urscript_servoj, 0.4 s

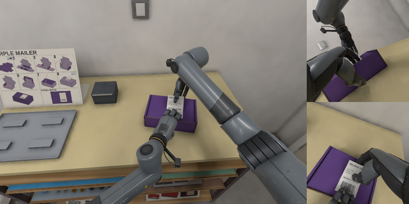R joints 57 13 -34 67 40 -94 52, 656 -13 960, -42 20 -88, 89 -8 -45, 25, tips 17 27 123, 26 69 124, 6 67 125, -14 66 121. L joints -1 16 -44 103 -57 -31 75, 540 -18 909, 64 -24 -73, -72 15 -68, 62, tips 16 -8 124, 27 -85 125, 6 -88 126, -16 -86 121. Torso joints 686. Base. Camera 130 13 1444, 70 11 -70, 15 -99 0
servoj([0.9977, 0.2266, -0.5853, 1.1773, 0.7023, -1.6321, 0.9102]) # right
rq_move(189) # right
set_thumb([0.017, 0.027, 0.123]) # right
set_index([0.026, 0.069, 0.124]) # right
set_middle([0.006, 0.067, 0.125]) # right
set_ring([-0.014, 0.066, 0.121]) # right
servoj([-0.0111, 0.2820, -0.7734, 1.7935, -1.0001, -0.5362, 1.3099]) # left
rq_move(90) # left
set_thumb([0.016, -0.008, 0.124]) # left
set_index([0.027, -0.085, 0.125]) # left
set_middle([0.006, -0.088, 0.126]) # left
set_ring([-0.016, -0.086, 0.121]) # left
set_torso([0.686])
set_base([0.000, 0.000, 0.0000])

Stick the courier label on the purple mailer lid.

servoj([1.0030, 0.2267, -0.5791, 1.1672, 0.7082, -1.6273, 0.9043]) # right
rq_move(179) # right
set_thumb([0.017, 0.025, 0.123]) # right
set_index([0.025, 0.070, 0.125]) # right
set_middle([0.006, 0.069, 0.125]) # right
set_ring([-0.015, 0.069, 0.121]) # right
servoj([-0.0069, 0.2840, -0.7776, 1.7895, -0.9776, -0.5419, 1.3000]) # left
rq_move(131) # left
set_thumb([0.017, -0.008, 0.124]) # left
set_middle([0.006, -0.076, 0.124]) # left
set_ring([-0.016, -0.085, 0.120]) # left
set_base([0.000, 0.000, 0.0001])
